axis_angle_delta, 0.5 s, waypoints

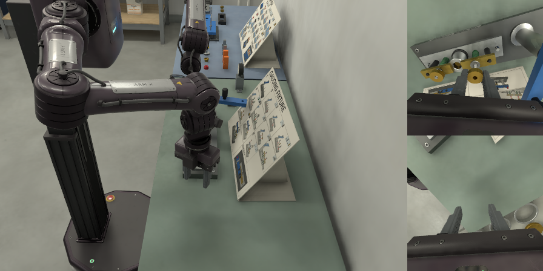R 405 -383 1047, 0 0 -100, 87 -49 0, 50. L 410 -28 999, 20 -7 -98, 34 94 0, 27. Base. Camera 421 -1049 1754, 0 77 -64, 100 2 3

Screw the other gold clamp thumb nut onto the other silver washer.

right position: 0.0 0.0 0.0
left position: -0.1 0.0 -1.3; gripper: 0.0
base: 0.0 0.0 0.0
